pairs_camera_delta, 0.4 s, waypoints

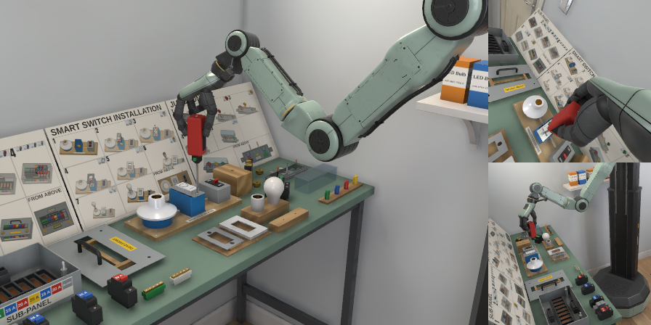R -130 -89 1503, -1 94 35, -97 -10 24, 35, tips 21 27 149, 29 82 150, 7 81 149, -13 51 68. Base. Camera 1518, 2 -94 -35

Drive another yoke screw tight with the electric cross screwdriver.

position x=-2 y=-14 z=-3 grip=-16 thumb thumb_x=+4 thumb_y=+45 thumb_z=-17 index index_x=-2 index_y=-21 index_z=-7 middle middle_x=+0 middle_y=-19 middle_z=-8 ring ring_x=+0 ring_y=-1 ring_z=+0 | base forward=-1 left=+0 turn_left=+0.0
